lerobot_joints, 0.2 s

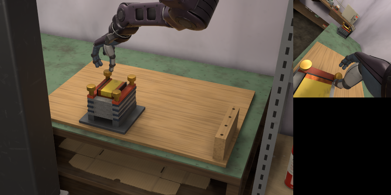R joints 36 35 -72 88 58 -38 -17, 434 -44 157, -1 0 -100, 45 89 -1, 36, tips 12 15 105, 20 64 105, 6 64 105, -8 34 55, -18 33 49. Torso joints 932. Base. Camera -607 -414 700, 84 19 -51, 23 -97 1
{"j1.pos": 35.8, "j2.pos": 34.6, "j3.pos": -72.1, "j4.pos": 87.6, "j5.pos": 57.5, "j6.pos": -37.7, "j7.pos": -17.1, "grip.pos": 45, "thumb_x.pos": 12.2, "thumb_y.pos": 15.0, "thumb_z.pos": 104.7, "index_x.pos": 20.0, "index_y.pos": 63.7, "index_z.pos": 105.0, "middle_x.pos": 5.7, "middle_y.pos": 63.8, "middle_z.pos": 104.8, "ring_x.pos": -8.4, "ring_y.pos": 33.9, "ring_z.pos": 55.2, "little_x.pos": -18.3, "little_y.pos": 33.2, "little_z.pos": 49.4, "t1.pos": 931.7, "forward.pos": 0.0, "left.pos": 0.0, "turn_left.pos": 0.0}

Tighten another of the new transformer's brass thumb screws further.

{"j1.pos": 38.1, "j2.pos": 33.7, "j3.pos": -73.5, "j4.pos": 83.8, "j5.pos": 64.2, "j6.pos": -37.0, "j7.pos": -24.4, "grip.pos": 45, "thumb_x.pos": 12.1, "thumb_y.pos": 15.1, "thumb_z.pos": 104.7, "index_x.pos": 20.1, "index_y.pos": 63.9, "index_z.pos": 104.8, "middle_x.pos": 5.7, "middle_y.pos": 64.4, "middle_z.pos": 104.7, "ring_x.pos": -8.4, "ring_y.pos": 34.0, "ring_z.pos": 55.1, "little_x.pos": -18.2, "little_y.pos": 33.3, "little_z.pos": 49.1, "t1.pos": 931.7, "forward.pos": 0.0, "left.pos": 0.0, "turn_left.pos": 0.0}
